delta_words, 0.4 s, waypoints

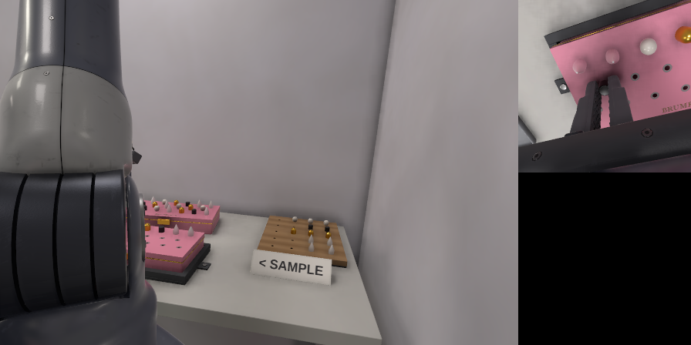R -322 250 593, 0 100 0, 99 0 -17, 11. Base. Camera 1174, 1 19 98, 100 -6 0

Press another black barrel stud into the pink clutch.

R down 13 tipaway 0 close 11 B500500500
